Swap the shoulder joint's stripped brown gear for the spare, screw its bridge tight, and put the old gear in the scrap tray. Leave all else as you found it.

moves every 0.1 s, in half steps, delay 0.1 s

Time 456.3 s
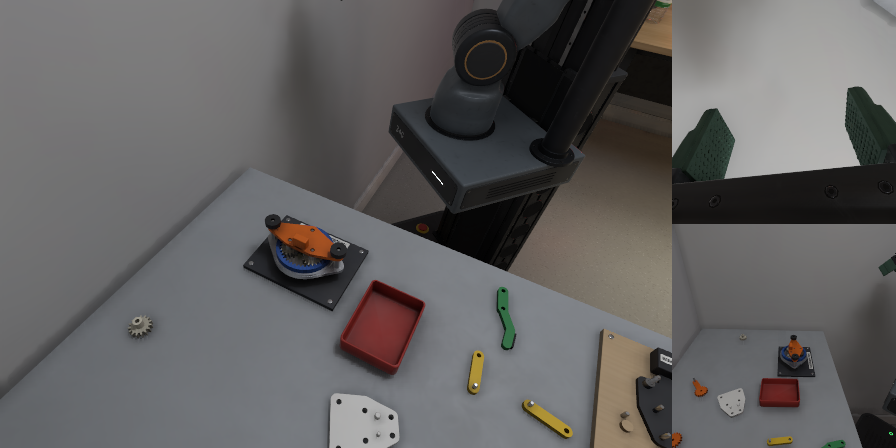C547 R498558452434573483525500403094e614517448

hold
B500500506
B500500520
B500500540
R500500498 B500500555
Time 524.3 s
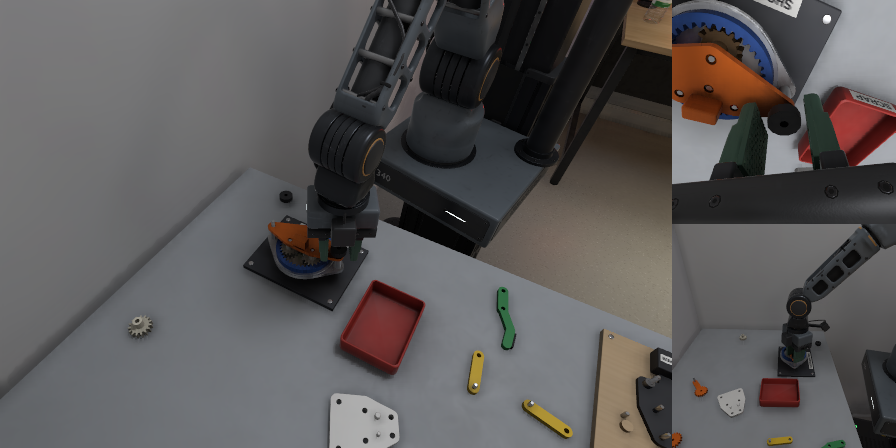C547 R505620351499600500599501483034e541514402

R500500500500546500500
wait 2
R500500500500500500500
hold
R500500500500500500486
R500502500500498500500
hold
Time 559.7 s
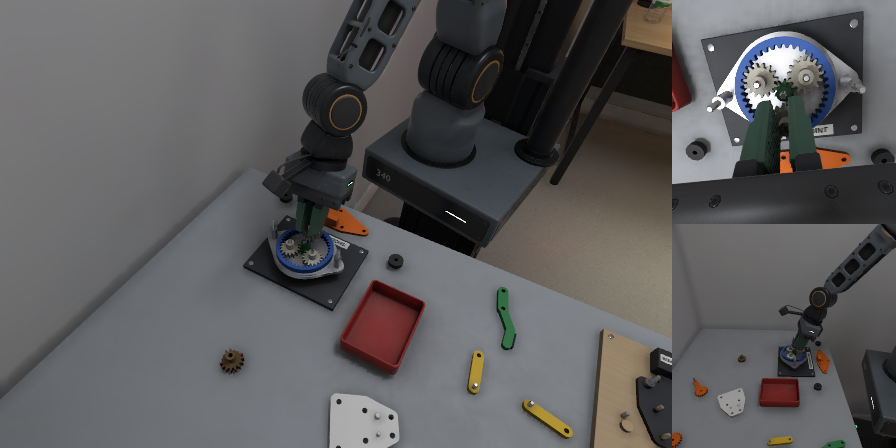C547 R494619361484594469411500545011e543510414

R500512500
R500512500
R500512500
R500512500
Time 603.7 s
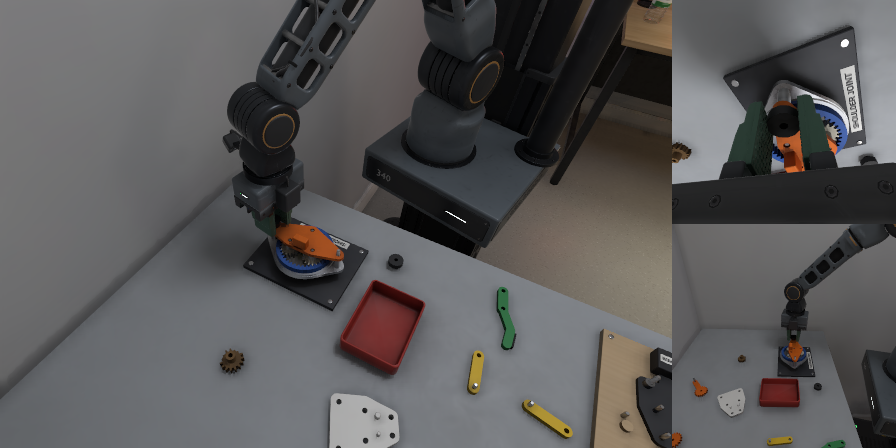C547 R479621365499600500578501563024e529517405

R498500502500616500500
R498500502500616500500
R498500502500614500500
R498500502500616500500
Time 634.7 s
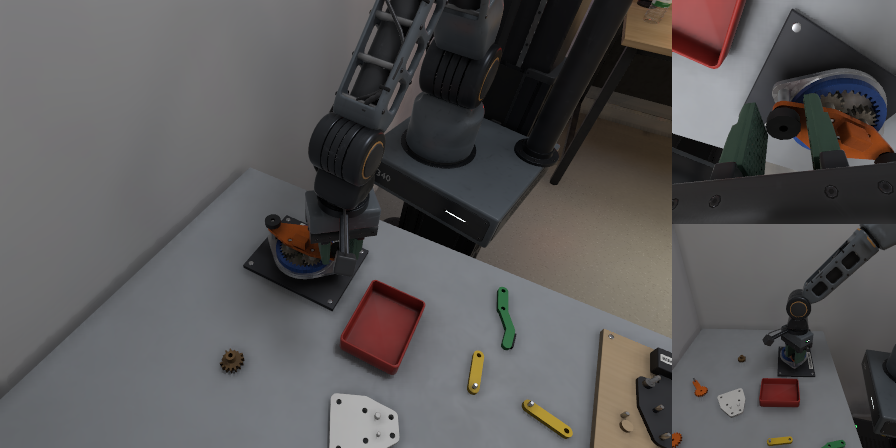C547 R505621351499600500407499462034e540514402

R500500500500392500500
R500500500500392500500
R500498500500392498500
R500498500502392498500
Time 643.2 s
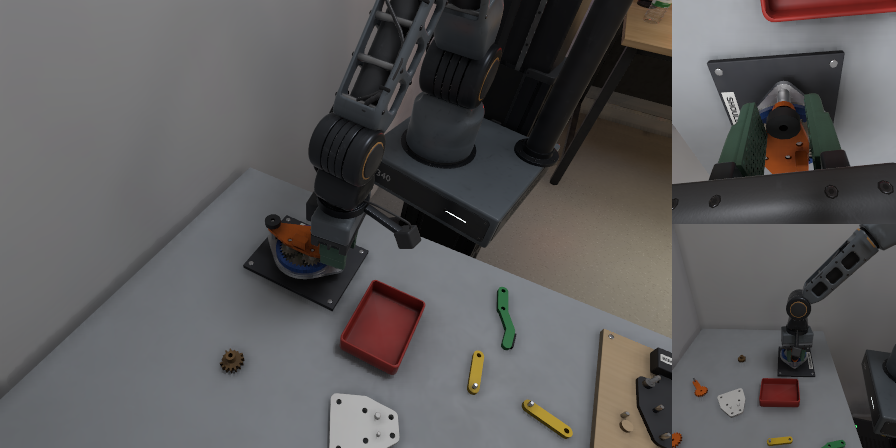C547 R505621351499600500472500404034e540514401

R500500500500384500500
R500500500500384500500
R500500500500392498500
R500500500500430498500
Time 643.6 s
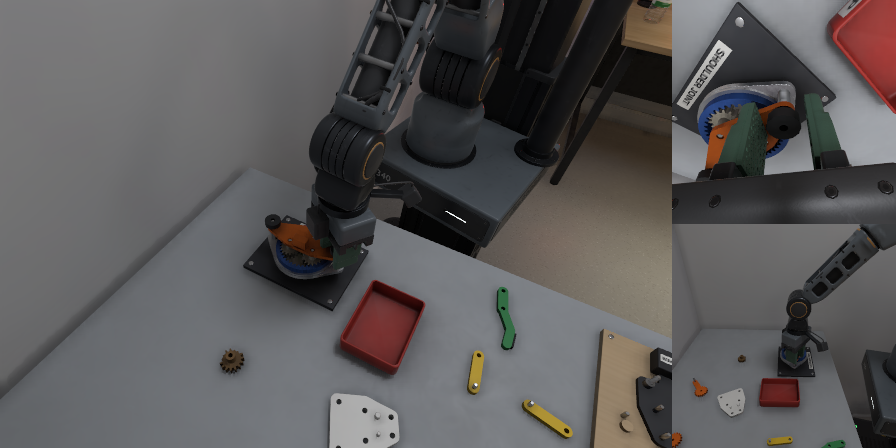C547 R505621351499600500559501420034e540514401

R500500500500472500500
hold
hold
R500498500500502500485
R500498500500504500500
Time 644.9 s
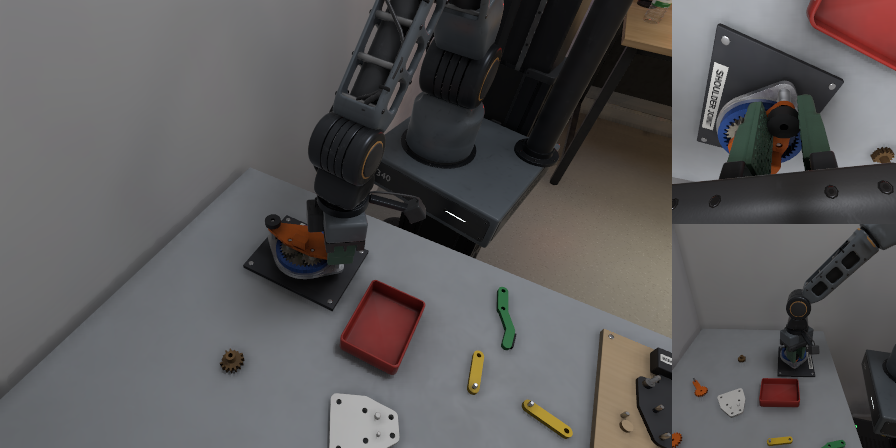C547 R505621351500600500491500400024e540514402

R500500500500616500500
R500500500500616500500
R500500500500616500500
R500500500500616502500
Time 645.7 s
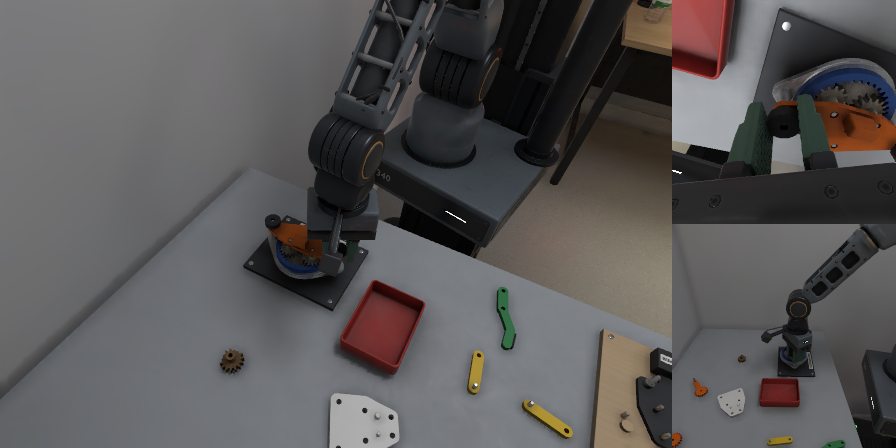C547 R505621351500600500402500518024e540514402

R500500500500616502500
R500500500500616502500
R500500500500616502500
R500500500500616502500
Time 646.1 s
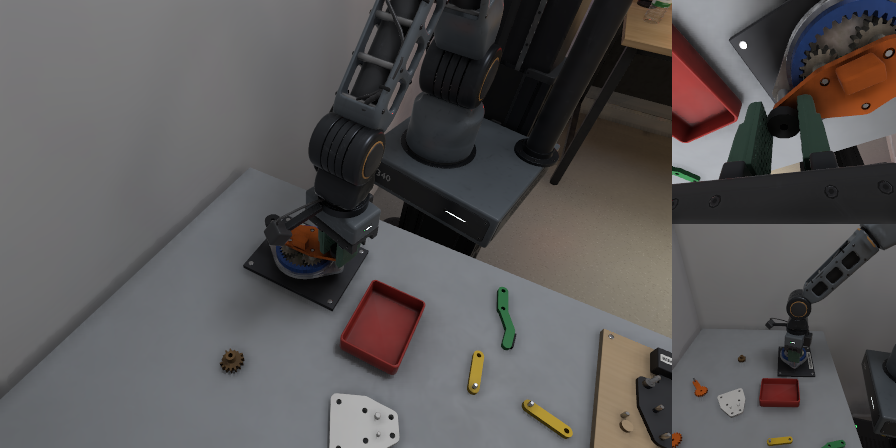C547 R505621351499600500448500585024e540514402

R500500500500616500500
R500502500500616500500
R500502500500616500500
R500502500500616500500
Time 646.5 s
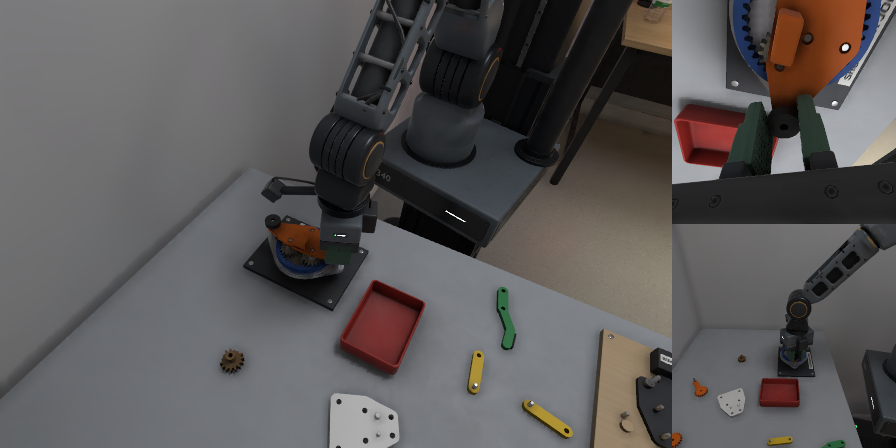C547 R505621351499600500528500596024e540514402

R500502500500616500500
R500502500500616502500
R500502500500616502500
R500502500500616502500
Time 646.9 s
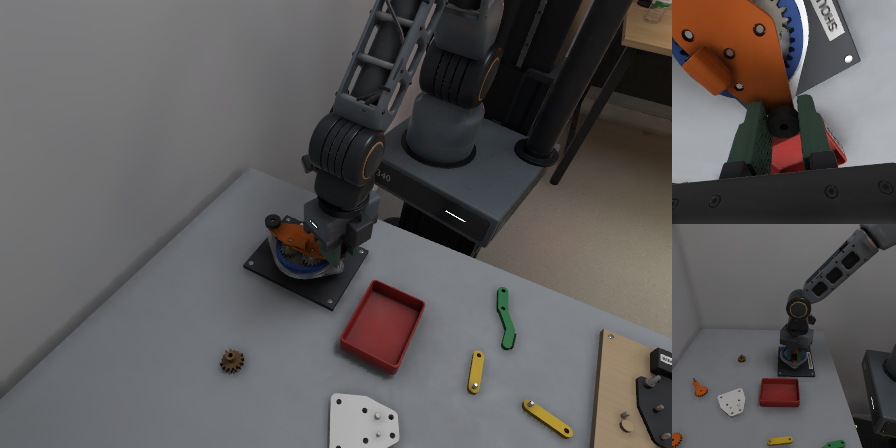C547 R505621351499600501590501544024e540514401

R500502500500616502500
R500502500500608502500
R500502500500570502500
hold
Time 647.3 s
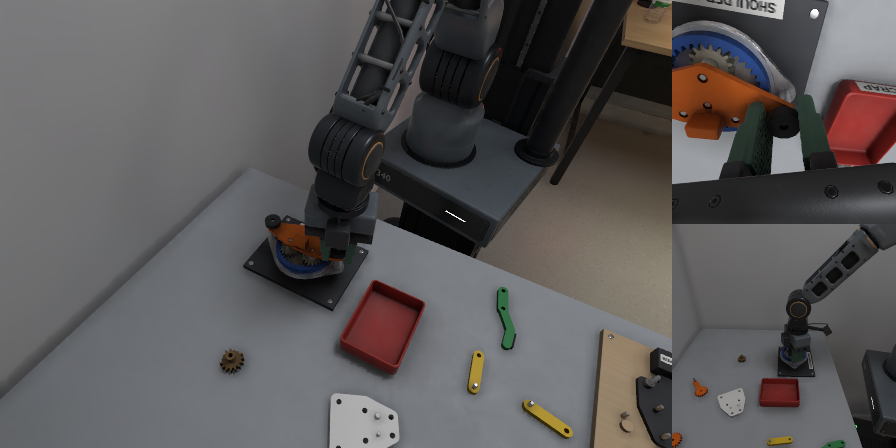C547 R505621351500600500595501469024e540514401

hold
R500502500500500500500
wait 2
R500502500500500500514
R500502500500500500510
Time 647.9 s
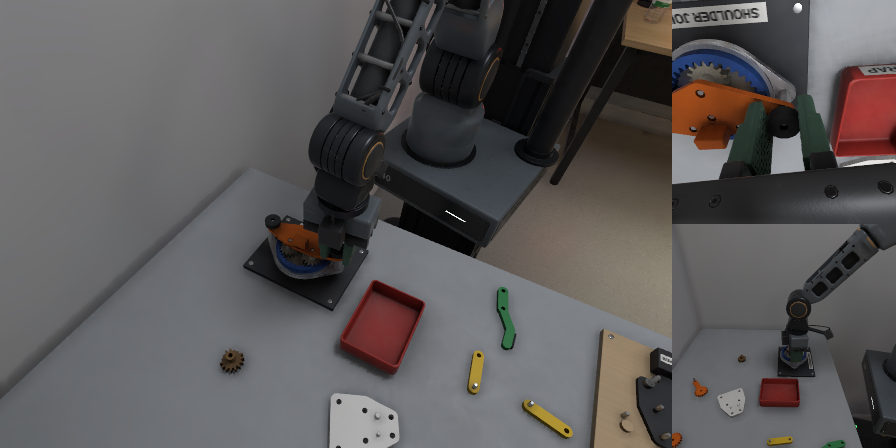C547 R505621351499600500593501463024e540514401

hold
hold
R500500500500492500500
R500498500500452500500
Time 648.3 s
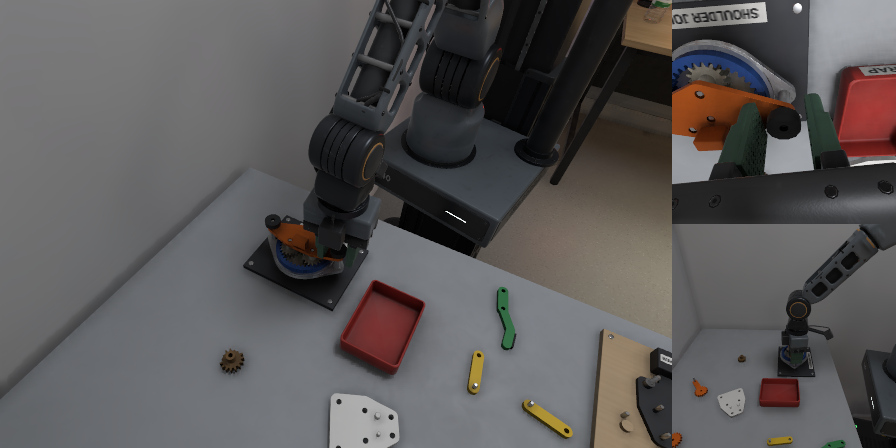C547 R505621351499600500594501465034e540514401

R500498500500410500500
R500500500500388500500
R500500500500384500500
R500500500500384500500
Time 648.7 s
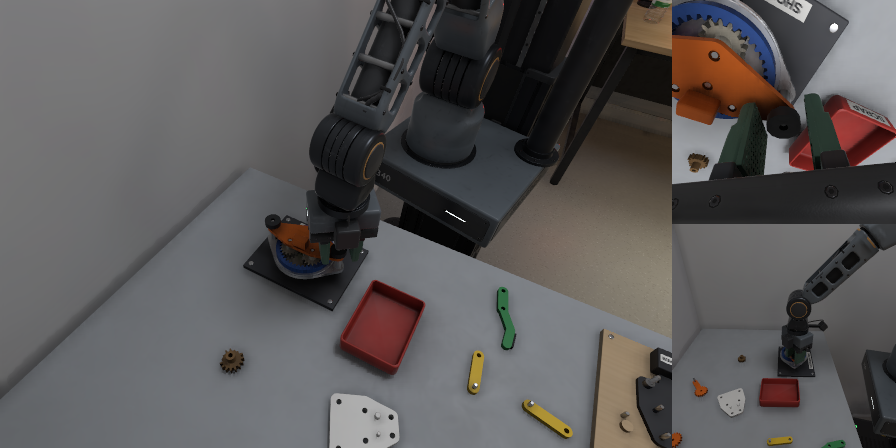C547 R505621351499600500594501535034e540514401

R500500500500384500500
R498500500502384498500
R498500500502384498500
R500500500500384500500
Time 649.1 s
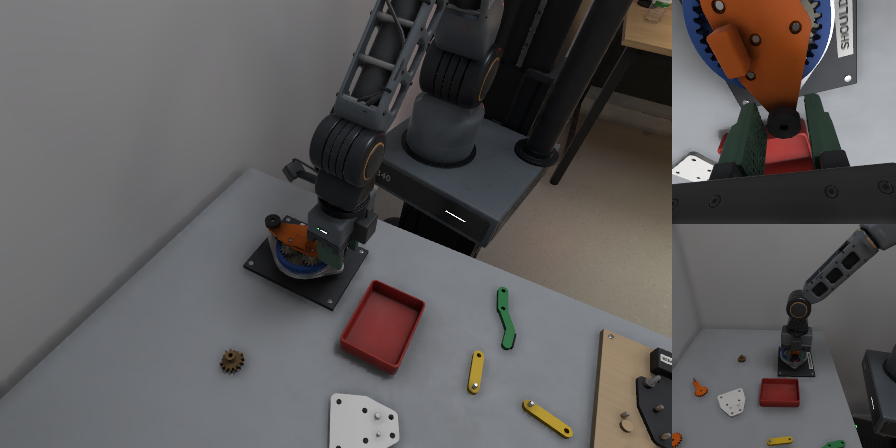C547 R505621351499600501546500589034e540514401

R500500500500384500500
R500500500500384500500
R500500500500384498500
R500500500500384498500
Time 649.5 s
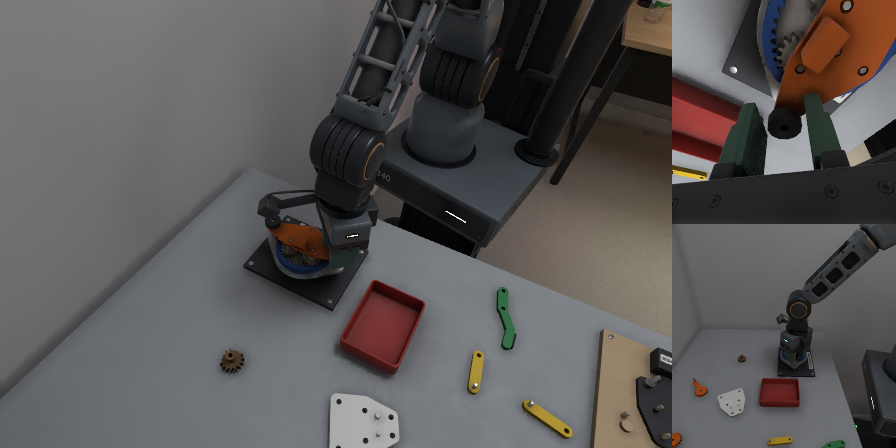C547 R505621351499600500456499590034e540514402

R500500500500384500500
R500500500500384500500
R500500500500384500500
R500500500502386500500
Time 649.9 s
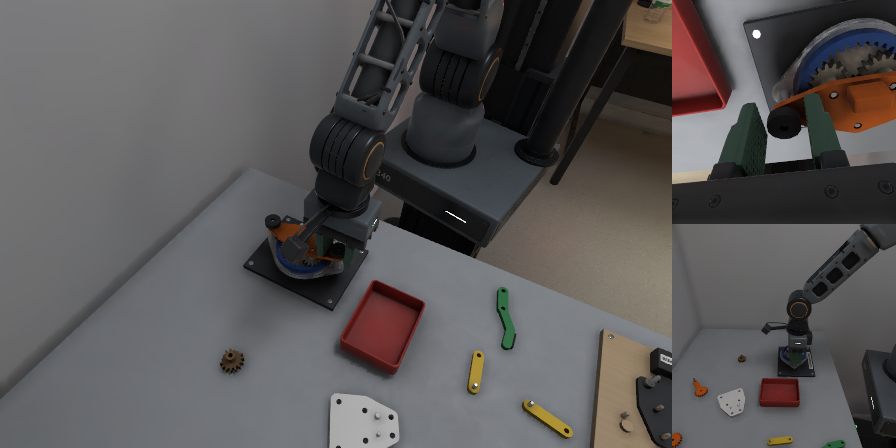C547 R505621351499600500404499527034e540514402

R500500500502384500500
R500500500500384498500
R500500500500384498500
R500500500500384500500
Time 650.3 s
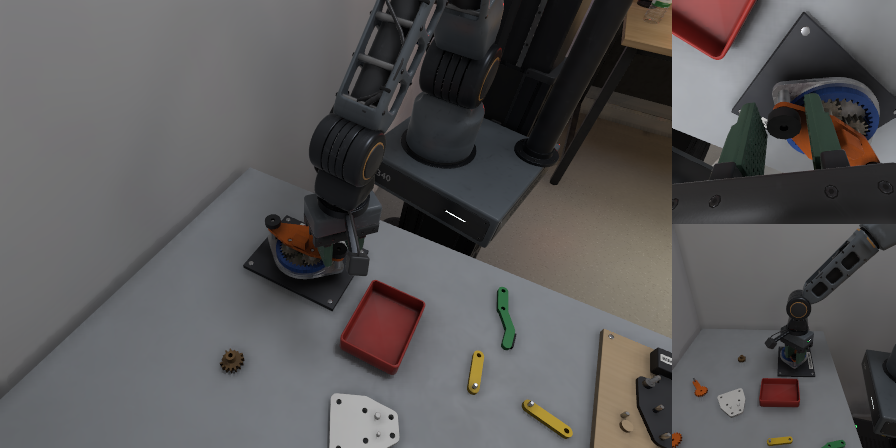C547 R505621351499600500415500448034e540514401

R500500500500384500500
R500500500500384500500
R500500500500384498500
R500500500500384498500
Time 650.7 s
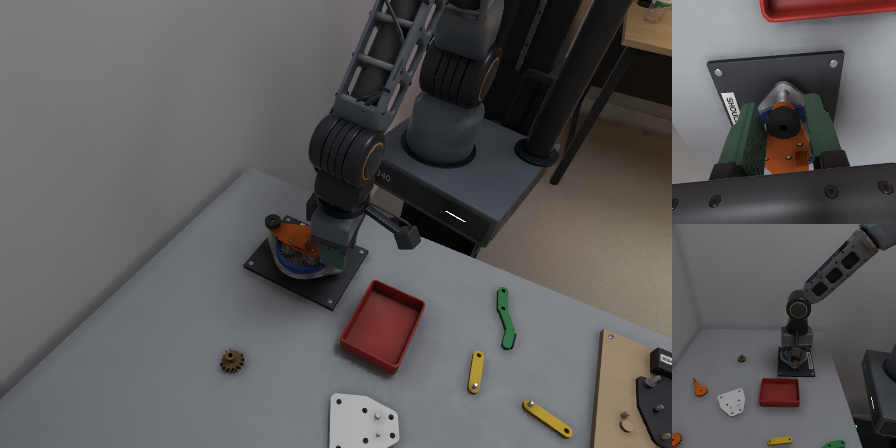C547 R505621351499600500482500402034e540514401

R500500502500384500500
R500500502500384500500
R500500500500392500500
R500500500500430500500
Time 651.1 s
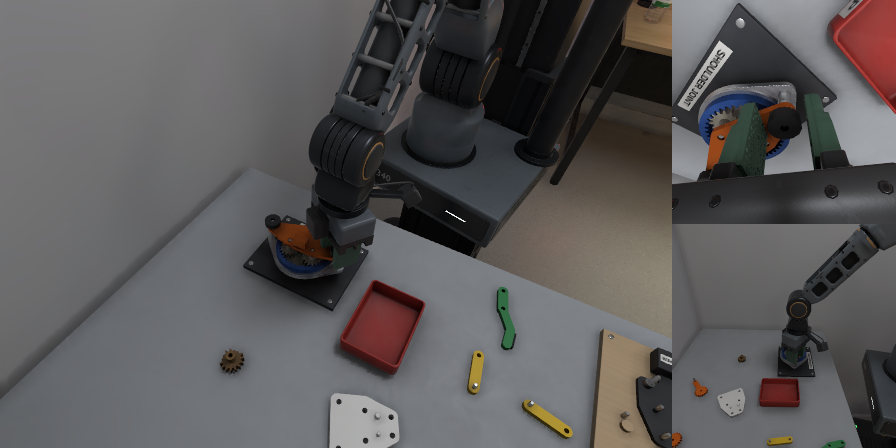C547 R505621351499600501559501419034e540514401

R500500500500472500500
hold
hold
R500500500500500500481
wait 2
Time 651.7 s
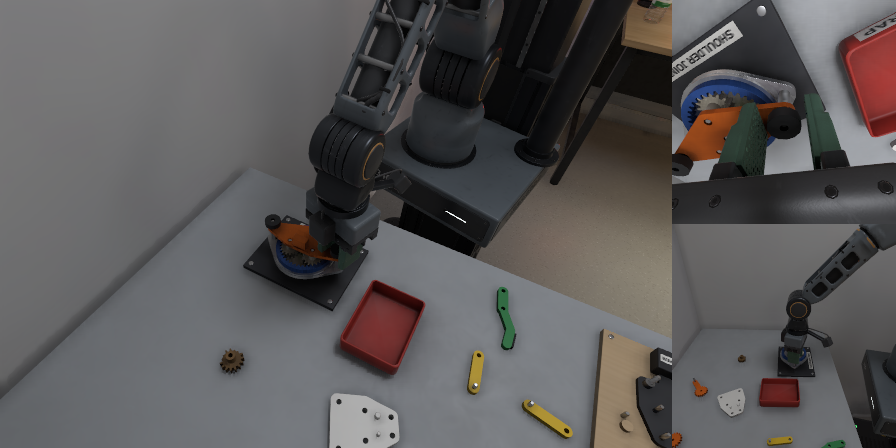C547 R505621351499600501569501427034e540514401

hold
hold
hold
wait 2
R500500500500508500500
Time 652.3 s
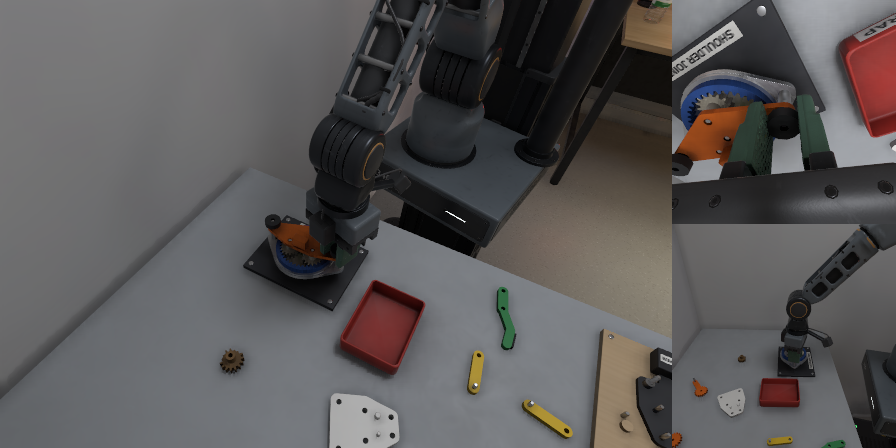C547 R505621351499600501569501427024e540514401

R500500500500546500500
R500500500500588500500
R500500500500610500500
R500500500500614502500
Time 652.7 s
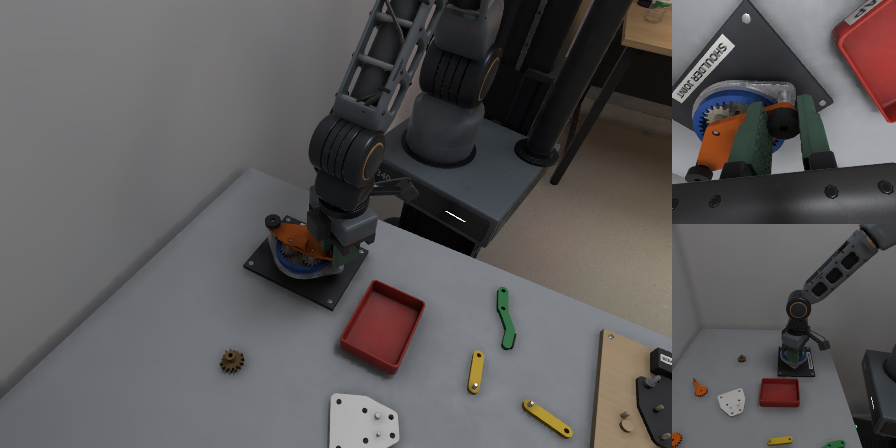C547 R505621351499600501543501410024e540514401

R500500500500614502500
R500500500500616500500
R500500500500616500500
R500500500500614500500
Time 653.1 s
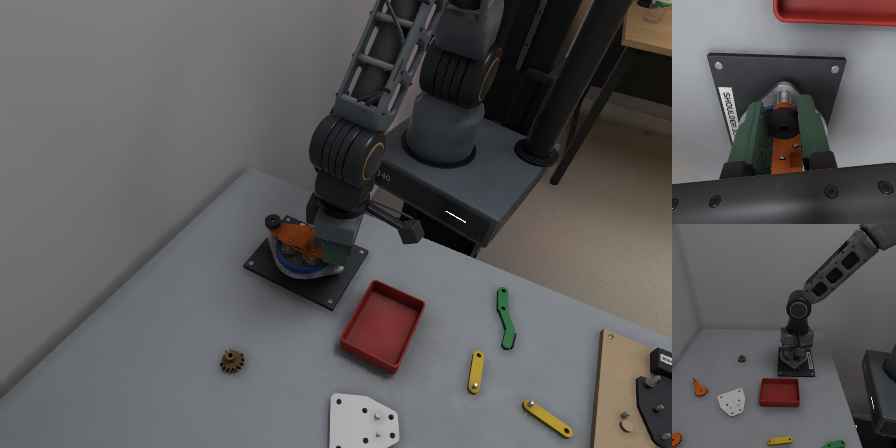C547 R505621351499600500453500412024e540514401

R500500500500614502500
R500500500500610502500
R500500500500584500500
R500500500500558500500
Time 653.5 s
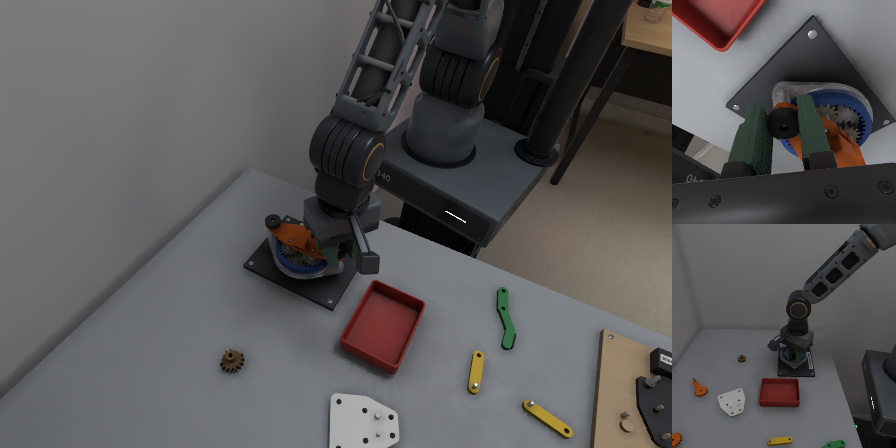C547 R505621351499600501404499471024e540514401

R500500500500542500500
R500500500500538500500
R500500500500538500500
R500500500500538502500
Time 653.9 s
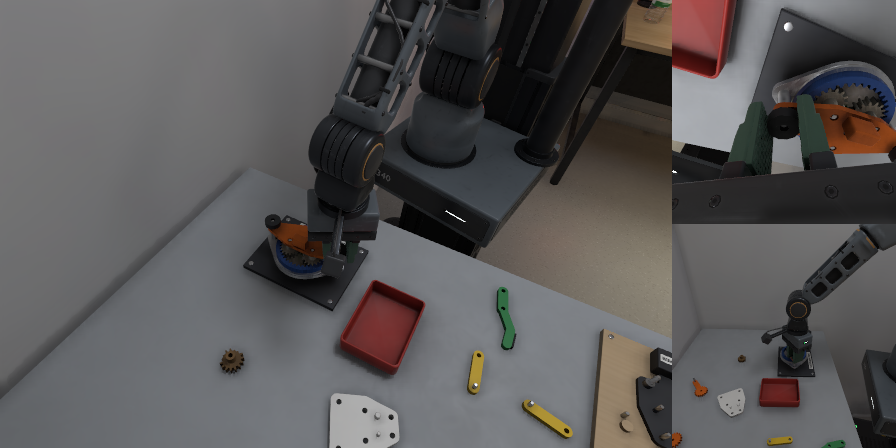C547 R505621351499600501400499501024e540514401

R500500500500540502500
R500500500500540500500
R500500500500538500500
R500500500500538500490
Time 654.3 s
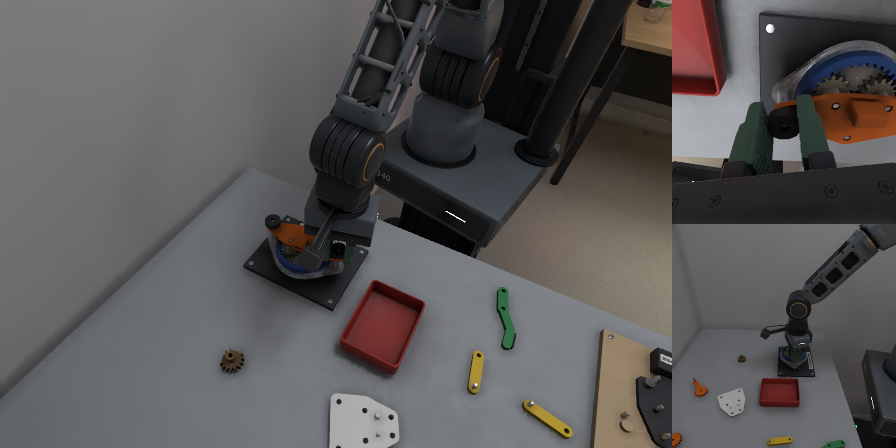C547 R505621351499600501404499529023e540514401

R500500500500538500500
R500500500498538500500
R500500500500540500500
R500500500500538500500
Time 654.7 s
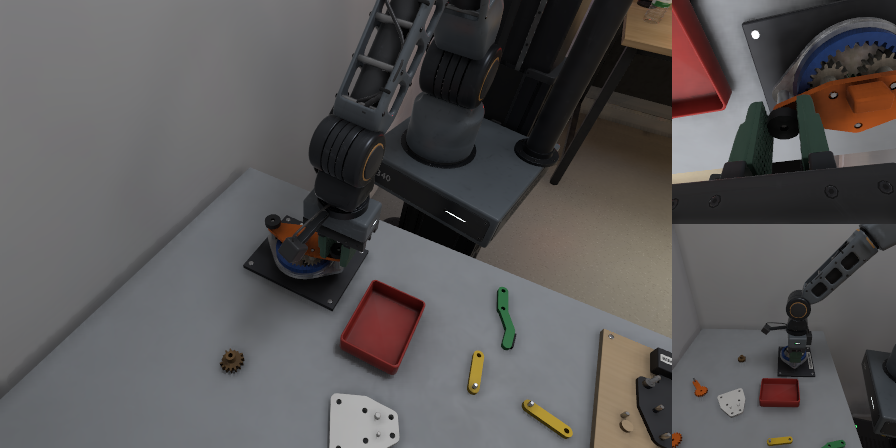C547 R505621351499600500416499554023e540514401

R500500500500530500500
R500500500500520500500
R500500500500516500500
R500500500500500500500
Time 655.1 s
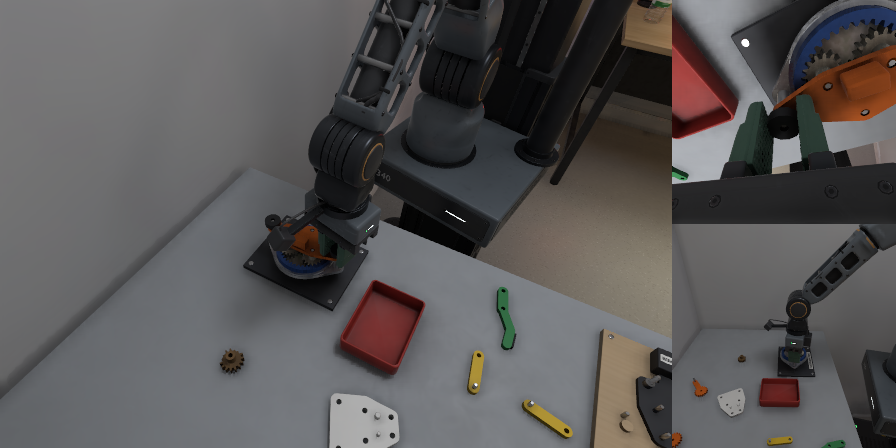C547 R505621351499600501427499568023e540514401

R500500500500494500500
hold
hold
hold
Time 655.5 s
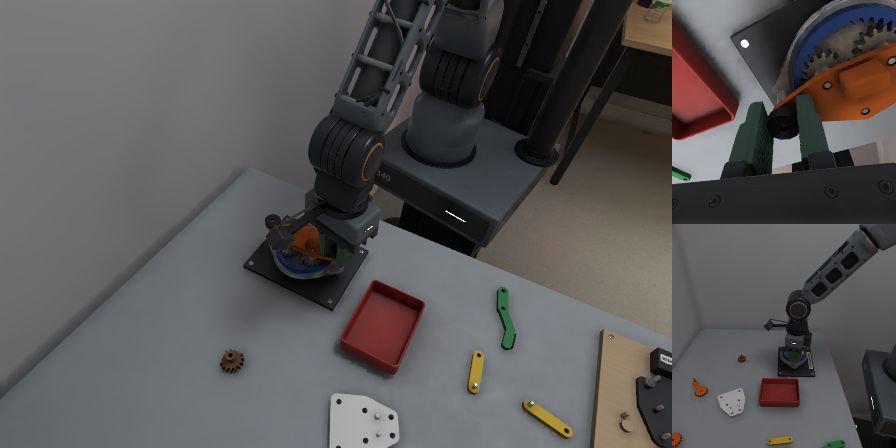C547 R505621351499600500426499568023e540514401

R500500500500498500515
hold
hold
hold
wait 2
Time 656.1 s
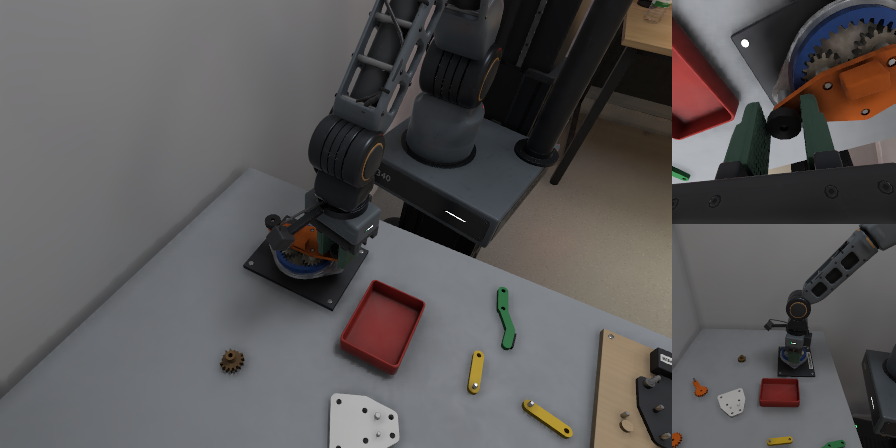C547 R505621351499600500426499567037e540514401

R500498500
R496474498498500502500
R491446491496498504500
R468446468491498507500
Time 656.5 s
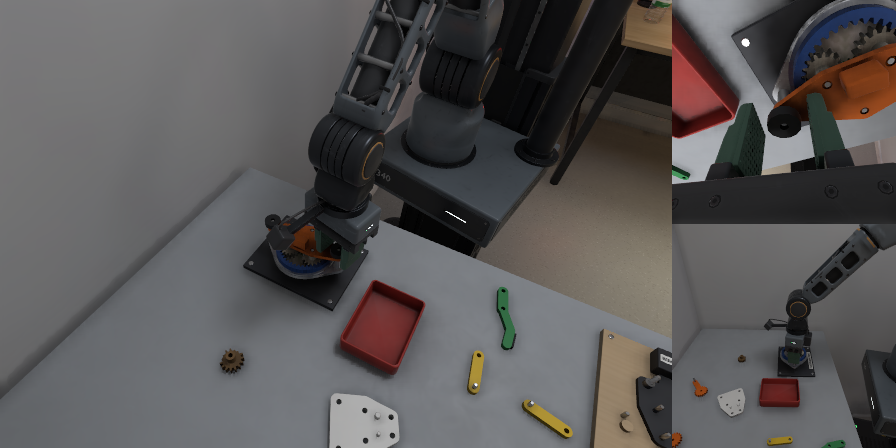C547 R505618351499600500426499567038e542513404

R440470441487496509500
R421490424487496509500
R420498420487496511500
R420500420487496511500
